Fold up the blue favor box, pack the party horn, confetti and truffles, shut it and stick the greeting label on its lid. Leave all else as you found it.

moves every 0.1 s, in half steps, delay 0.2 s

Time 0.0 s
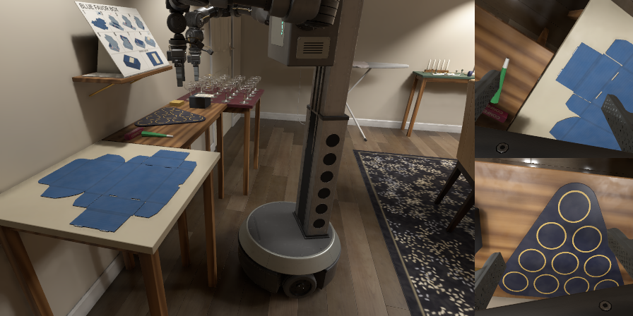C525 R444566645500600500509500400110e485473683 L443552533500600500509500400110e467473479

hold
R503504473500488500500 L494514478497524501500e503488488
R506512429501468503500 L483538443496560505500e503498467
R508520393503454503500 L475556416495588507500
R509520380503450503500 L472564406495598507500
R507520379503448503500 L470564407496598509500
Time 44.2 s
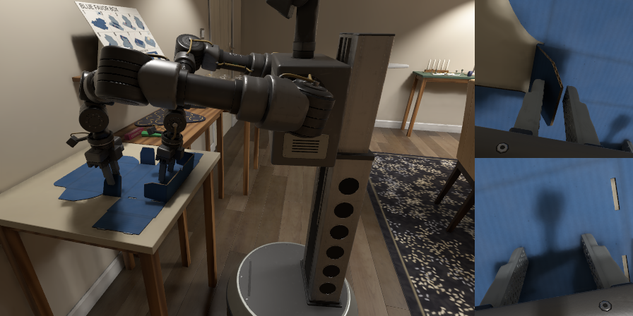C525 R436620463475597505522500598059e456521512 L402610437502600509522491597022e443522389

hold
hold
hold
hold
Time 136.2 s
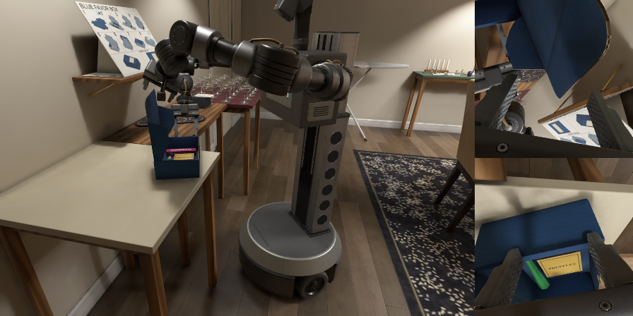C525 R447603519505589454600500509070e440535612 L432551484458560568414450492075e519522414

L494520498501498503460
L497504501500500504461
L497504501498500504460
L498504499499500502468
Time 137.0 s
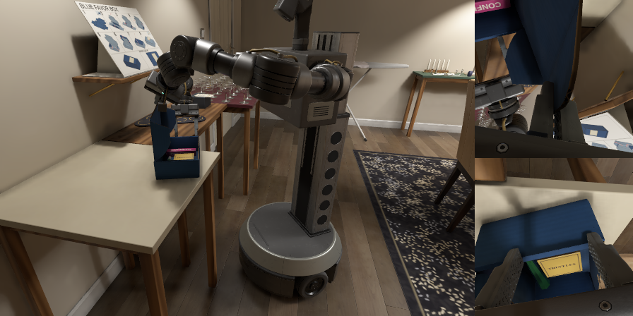C525 R447604519505589454600500509070e440535612 L431559484457559568415447492003e519528412

L505510498497500544500
L503510499497500542500
L504512500497502542500
L504512500496502542500
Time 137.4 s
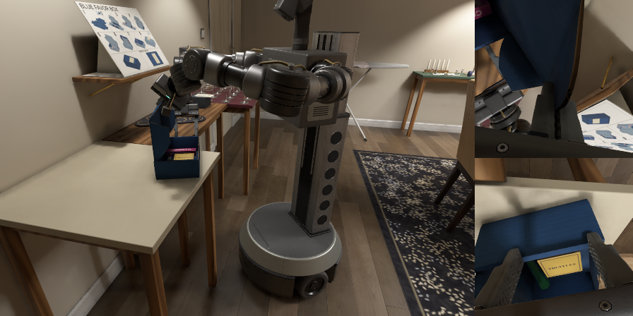C525 R447604519505589454600500509070e440535612 L433561484443549566430429493002e526534406

L504514500497502542500e532550481
L503514499496502540500
L503514499496502540500
L501514498496502542500
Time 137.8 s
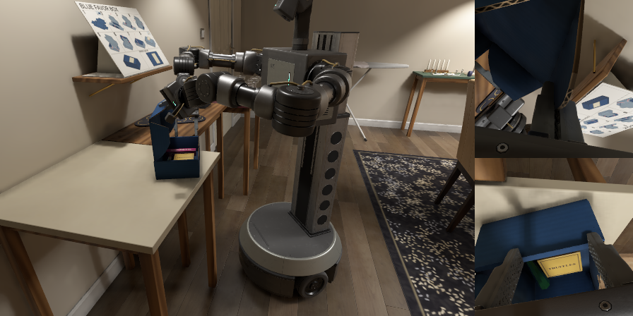C525 R447604519505589454600500509070e440535612 L434563484432533565453412495002e532544401

L498514499497502542500
L498514499498502540500
L501516498497500538518
L501522498498500525500
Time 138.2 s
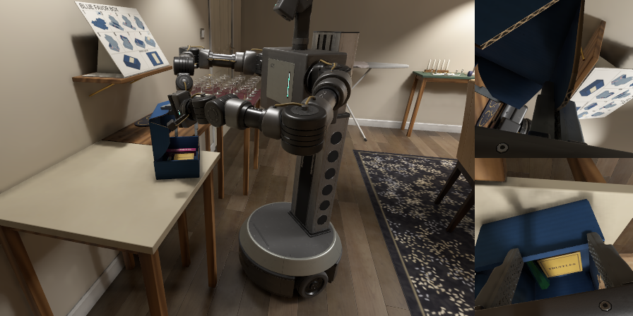C525 R447604519505589454600500509070e440535612 L435565484425515564479402498002e537555400

L501528498500500511535
L499536502
L499534502
L497526501
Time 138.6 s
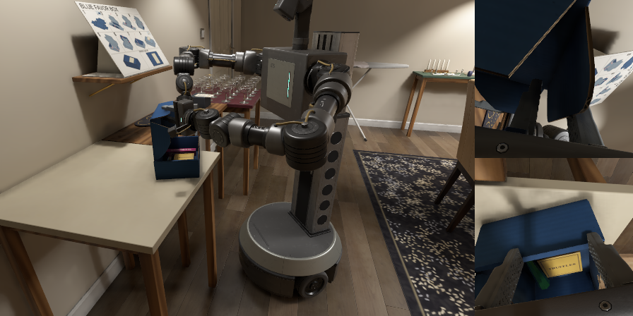C525 R447604519505589454600500509070e440535612 L436568484423502564498400500034e539564401

hold
hold
L497510501
hold
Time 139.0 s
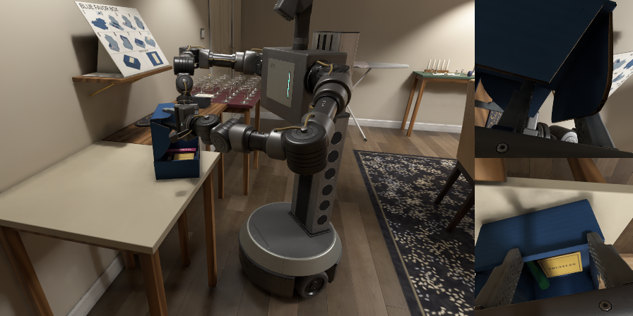C525 R447604519505589454600500509070e440535612 L436571484423501564498400500040e540566401

L497516501499502497520
L497524501
L496538500500500489500e497500501
L492550499503500473500
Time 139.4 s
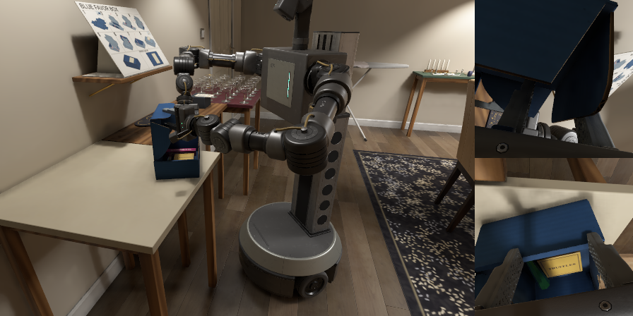C525 R447604519505589454600500509070e440535612 L436572484423501564498400500041e540566401

L486554496503500462500
L484556496503500456500
L484550497504500454500
L484542497502500453500
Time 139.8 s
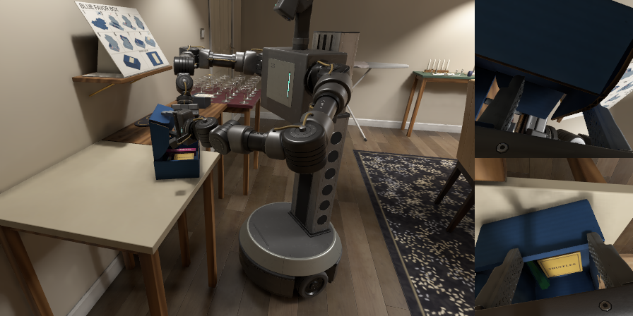C525 R447604519505589454600500509070e440535612 L436578484424509565486401498062e538565401

L487528499503500462500
L492514499501500477500
L518506503501500483500
L558496507500500480500
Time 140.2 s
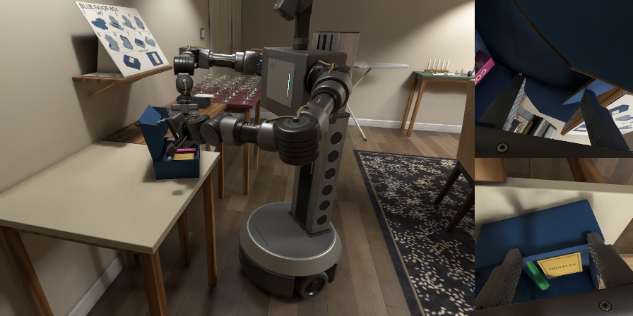C525 R447604520505589455600500509070e440535612 L433585483429528565460409496061e534560402

L579478509497494475496e531446474
L567452511491486470500e509418484
Re499508493 L547432513486482466493e482394501
L534422517484480465500e464380518
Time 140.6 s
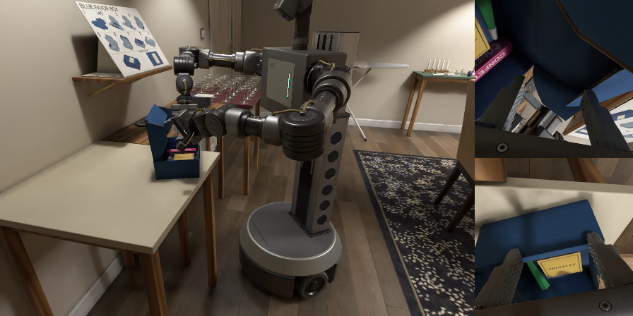C525 R447604519505589455600500509070e440535612 L442584484433537564448415495061e537555400

L521424513484480465497e456372532
L503430508484482465500e450376546
L485442505485484463497e447384560
L472446505486486461500
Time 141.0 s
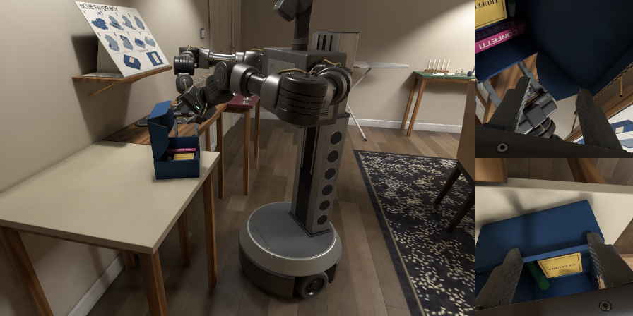C525 R447604520505589455600500509070e440534612 L450570487435557551432427494051e532533402

L461454505487488460500
L455464505487490458500
L446482504489492459505
L436502501491494459500
